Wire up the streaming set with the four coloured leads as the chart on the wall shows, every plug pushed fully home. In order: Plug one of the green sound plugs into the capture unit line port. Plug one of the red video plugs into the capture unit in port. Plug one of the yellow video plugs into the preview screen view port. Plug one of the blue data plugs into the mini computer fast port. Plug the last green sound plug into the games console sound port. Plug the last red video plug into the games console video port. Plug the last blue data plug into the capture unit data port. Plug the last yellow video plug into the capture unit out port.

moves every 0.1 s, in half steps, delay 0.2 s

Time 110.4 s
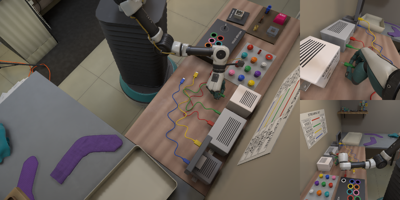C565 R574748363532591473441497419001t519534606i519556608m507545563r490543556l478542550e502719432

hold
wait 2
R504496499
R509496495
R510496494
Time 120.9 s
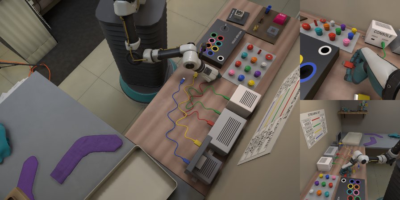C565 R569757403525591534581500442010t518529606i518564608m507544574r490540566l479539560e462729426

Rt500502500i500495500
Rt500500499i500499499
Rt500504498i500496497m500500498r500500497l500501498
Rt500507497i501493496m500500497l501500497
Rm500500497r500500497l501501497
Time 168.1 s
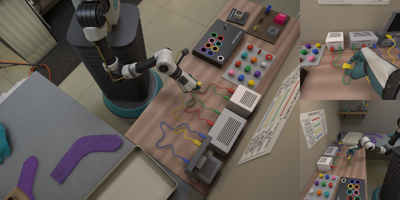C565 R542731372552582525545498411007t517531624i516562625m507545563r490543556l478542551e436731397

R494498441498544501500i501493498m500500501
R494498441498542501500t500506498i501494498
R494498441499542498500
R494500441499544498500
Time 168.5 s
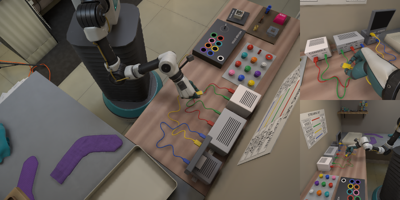C565 R541731358557582507514498401007t517531624i516562625m507545563r490543556l478542551e441729395

R494504441500544500500
R495508443498544501500
R495510443498542501500
R497514442500542500500
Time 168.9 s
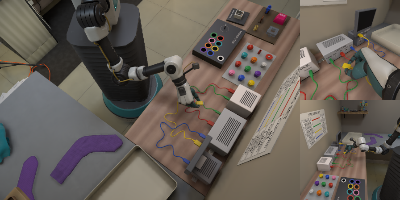C565 R540732345557582490485498401008t517531624i516562625m507545563r490543556l478542551e446728393

R496516440500542500500
R496518445500540500500
R496516455498536501500
R496512466500526500500
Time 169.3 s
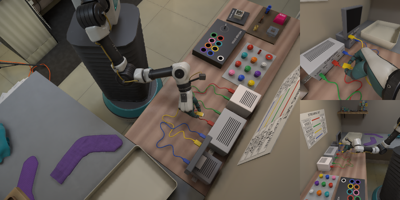C565 R539736333551582475458498409008t517531624i516562625m507545563r490543556l478542551e454724390

R497506478500518500500
hold
hold
hold
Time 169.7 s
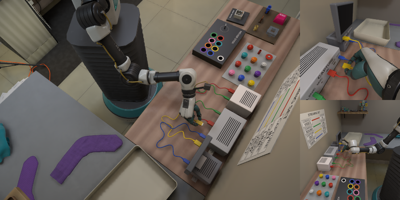C565 R539739326547582467444498417008t517531624i516562625m507545563r490543556l478542551e458722389

hold
R498498501
R502502499500502500500
R508508494500504500500t501506499
R516512492503506501500
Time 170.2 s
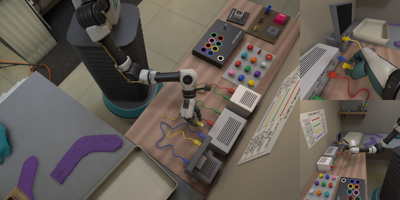C565 R539739326546582466443498418008t517531624i516562625m507545563r490543556l478542551e458722389

R523516487503506501500
R522514485
R518510488500502500500
R512504492
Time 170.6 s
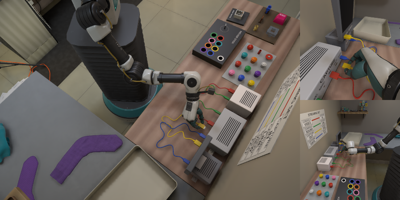C565 R543743323544583466440499420008t518531624i516562625m507545563r490543556l478542551e464720390

hold
hold
hold
R503496498501500502500
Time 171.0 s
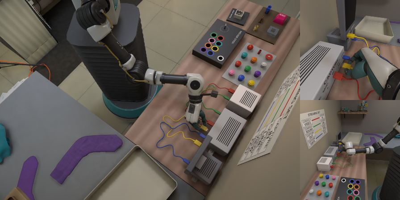C565 R545744322544583465440499420008t518531624i516562625m507545563r490543556l478542551e466719390

R508496494502502503500
R511494495
R509496496501502502500
R508496497500504500500
R508496497499506498500t501507498
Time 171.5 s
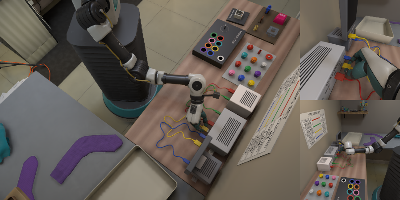C565 R546744321543584466439499421008t518531624i516562625m507545563r490543556l478542551e469717389

R506498501499506498500t502509498i501492498
Rt503511497i501490497m500500499
R502496499t503512497i502488497
R502494499500500500500t503513496i502486496
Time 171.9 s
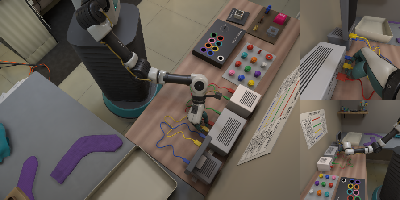C565 R547744321542584465436499423007t516532624i515562625m507545563r490543556l478542551e471716390

R502494499t503515495i502484495
hold
hold
R503496498499502498500t504522492i504477491
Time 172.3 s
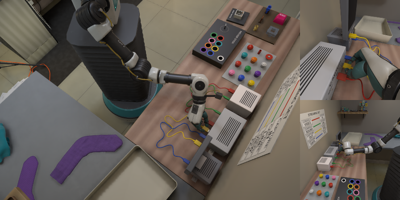C565 R547744320541584465436499423006t517532624i515562625m507545563r490543556l478542551e471715390

R506496498499504498500t505527489i505473488
R508496497500504500500t505528488i506471487
R508496497500504500500
R509496496499504498500
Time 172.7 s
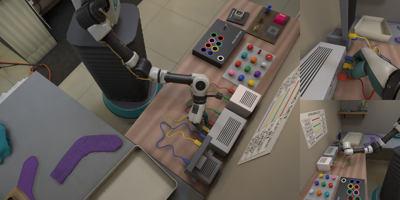C565 R547744320541584464435499424005t516533624i515562625m507545562r490543556l478542551e472715390

R509496496499506498500
R511496495499506498500
R511496495499506498500
R511496495499504498500
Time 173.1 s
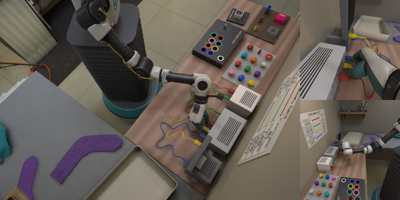C565 R548744320539584462432499427005t515534623i515562625m507545562r490543556l478542551e475713391

R513498494499504498500t508527488
hold
hold
Rt503527488
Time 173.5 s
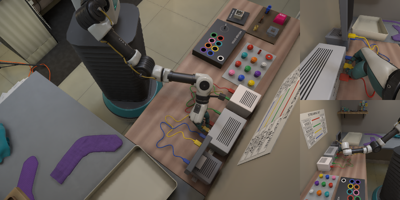C565 R549744320538584461429499429005t515534623i515562625m507545562r490543556l478542551e477712391

hold
hold
R506496498
hold
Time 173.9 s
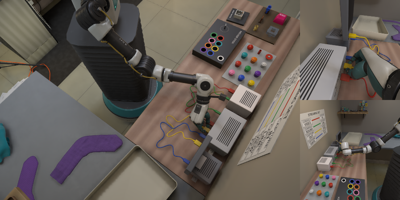C565 R549744319538584461429499429005t513534623i515563625m507545562r490543556l478542551e477711391

R507498500500500500500
R509498499500502500500
R511498498
R511498498499504498500
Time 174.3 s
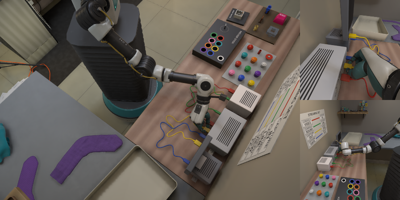C565 R549744319537584461429499430004t513535623i515563625m507545562r490543556l478542551e478711391

R512498497499504498500
R512498497499504498500t508526489
R512498497
R512500497501502497500
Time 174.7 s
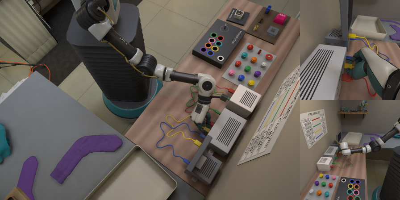C565 R549743319536584459426498432004t511535623i515563625m507545562r490543556l478542551e480709391

hold
Rt507526489i506469486
hold
Rt506521492i505475490
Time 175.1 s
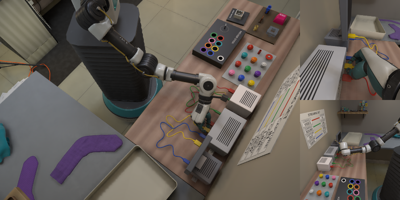C565 R549743319535584459425499434004t511535622i515563625m507545562r490543556l478542551e480709391

R506500498t502508498i501490497
R501498497t500499500i497501500
R494496499t500496500i493503499
R489498502t502495500i499503499
R488496503i499502500
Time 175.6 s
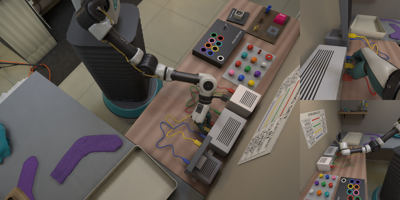C565 R550743319536584459426500433005t510535622i517565626m507545562r490543556l478542551e480709391

hold
R492484506
R490474510i500499500
R478468517
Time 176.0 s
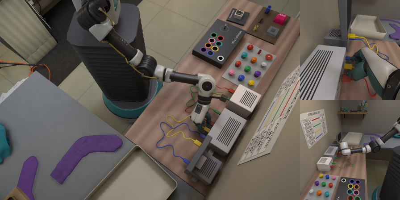C565 R549743319536584459426500433011t511530622i515568626m507545562r490543556l478542551e478711391

R470466523t501499501m500499504r500498502l500499501
R466470525t502498502m500498507r500499504l500499503
R471476522t502497502m500499508
R483486514t502498501r500499506l501499505
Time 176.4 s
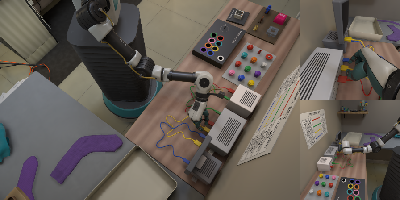C565 R545739322536584459426500433011t512530623i515567626m507545563r490542557l478541551e475713391

R493492507t502499500m500501504
Rr500499505l500500503
Rm499500502r500500502l500500502
Rm499500502r500500502
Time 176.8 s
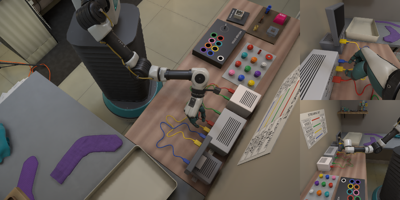C565 R542736324536584459426500433013t514527624i515567626m507543571r490540563l478540557e471716391

R493492504500498500500t500489500i500510499
R485484510500494500500t500481500i500518499m500500501l501500501
R472474519497490499500i500516500
R458464531498486497500l501499501
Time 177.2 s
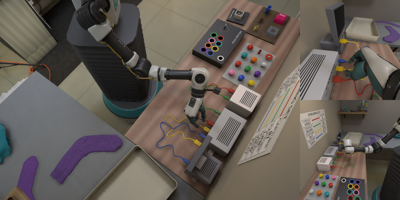C565 R541736325537584460426500432022t515522624i515573625m506544574r490540566l478540559e470717391

R450458536497482495500
R446456539497480495500
R453460534497482495500
R463468527498488497500
